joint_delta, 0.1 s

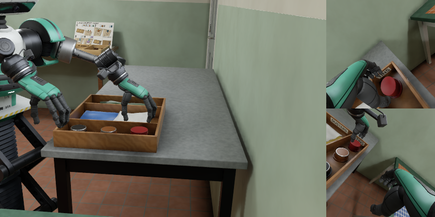R joints 104 74 -87 138 70 -68 50, 421 -160 990, 1 1 -100, 94 33 1, 63, tips 15 8 125, 21 86 126, 3 86 125, -12 86 122, -27 88 109. L joints 74 33 -64 106 34 -99 74, 558 103 938, 2 3 -100, -96 -29 -3, 64, tips 15 -7 124, 21 -86 125, 4 -86 125, -13 -86 122, -28 -88 109. Torso joints 226. Base. Camera 1070 -822 1325, -39 86 -32, 91 42 3

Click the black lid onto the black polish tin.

R499501500499500501498501t500499500i500500500m500501500r500500500l500500500 L497517507521507497496505t500504500i500496500m500496500r500496500l501498500 B500500500
